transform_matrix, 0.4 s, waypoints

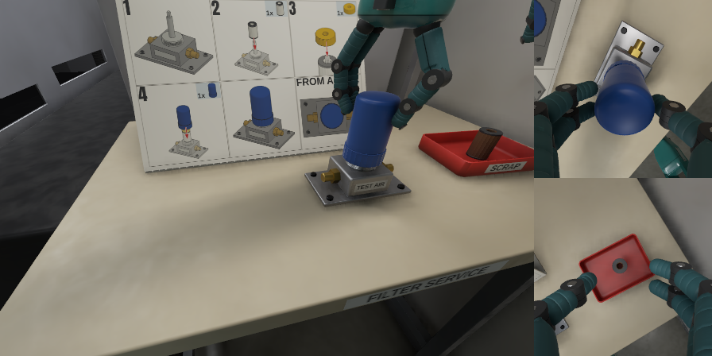R 552 -394 201, 38 -11 -92, -28 -96 1, 52, tips 0 -35 145, 12 34 147, -12 34 146. L 488 -138 122, 0 0 -100, -79 -61 0, 50, tips 0 35 145, 12 -32 146, -12 -32 146. Base. Head 0 35. Camera 195 0 219, 82 0 -58, 0 -100 0
right matrix: 0.884 -0.278 0.375 0.552 -0.254 -0.960 -0.114 -0.394 0.392 0.005 -0.920 0.201; gripper: 0.052; thumb: 0.000 -0.035 0.145; index: 0.012 0.034 0.147; middle: -0.012 0.034 0.146
left matrix: 0.609 -0.793 -0.001 0.488 -0.793 -0.609 -0.002 -0.138 0.001 0.002 -1.000 0.122; gripper: 0.050; thumb: 0.000 0.035 0.145; index: 0.012 -0.032 0.146; middle: -0.012 -0.032 0.146
base: 0.000 0.000 0.000
head: -0.001 0.618

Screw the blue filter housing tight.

right matrix: 0.884 -0.278 0.375 0.553 -0.254 -0.960 -0.114 -0.394 0.392 0.005 -0.920 0.202
left matrix: 0.805 -0.594 0.000 0.489 -0.594 -0.805 -0.001 -0.138 0.001 0.001 -1.000 0.122; gripper: 0.035; thumb: 0.000 0.024 0.143; index: 0.012 -0.024 0.145; middle: -0.012 -0.024 0.145
head: -0.010 0.609
